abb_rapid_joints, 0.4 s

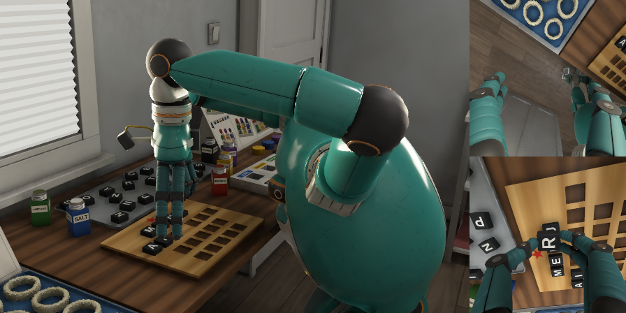R joints 111 55 -67 118 99 -94 -55, 414 -77 83, 0 0 -100, -80 60 0, 31, tips 0 -23 145, 12 26 146, -12 25 147. L joints 46 129 -2 105 -50 98 -67, 372 403 258, 0 0 -100, 0 -100 0, 126, tips 0 75 145, 12 -74 147, -12 -74 147. Torso joints 392. Base. Camera 293 1153 606, -2 -95 -32, -100 2 2
T_ROB_R: MoveAbsJ [111.1,55.5,-66.6,118.2,98.6,-94.3,-55.3], vmax, fine, tool0;
T_ROB_R: g_MoveTo 31.3;
T_ROB_R: Set_thumb [0.0,-23.1,145.3];
T_ROB_R: Set_index [11.5,25.6,146.0];
T_ROB_R: Set_middle [-11.5,24.9,146.9];
T_ROB_L: MoveAbsJ [45.8,128.7,-2.3,104.9,-50.0,97.5,-66.6], vmax, fine, tool0;
T_ROB_L: g_MoveTo 126.1;
T_ROB_L: Set_thumb [0.0,75.1,145.4];
T_ROB_L: Set_index [11.5,-74.1,146.5];
T_ROB_L: Set_middle [-11.5,-74.1,146.5];
Set_torso [392.5];
Set_base [0.0,0.0,0.0];

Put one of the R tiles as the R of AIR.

T_ROB_R: MoveAbsJ [115.2,37.6,-69.5,107.4,95.4,-93.7,-53.3], vmax, fine, tool0;
T_ROB_R: g_MoveTo 16.8;
T_ROB_R: Set_thumb [0.0,-13.7,142.5];
T_ROB_R: Set_index [11.5,18.4,144.5];
T_ROB_R: Set_middle [-11.5,15.3,144.6];
T_ROB_L: MoveAbsJ [45.8,128.7,-2.3,105.0,-50.0,97.4,-66.6], vmax, fine, tool0;
